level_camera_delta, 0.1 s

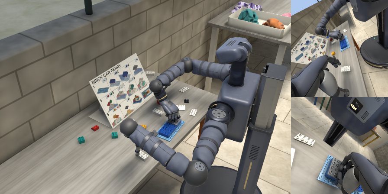R 152 1145 1413, 1 100 -1, 80 -2 -60, 0, tips 18 37 104, 19 56 106, 7 43 69, -9 40 61, -21 39 55. L -22 1015 1059, 0 100 0, -28 0 -96, 76, tips 15 -1 124, 24 -93 125, 6 -93 125, -10 -40 66, -21 -39 60. Base. Camera 1177, 0 57 82, 100 0 0

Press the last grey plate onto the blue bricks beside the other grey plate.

R496478533499515501519t499485502i498517502m500500503r500500502l500500502 L500499500500500500499t500501500i500500500m500500500r500500499l499500500 B500500500
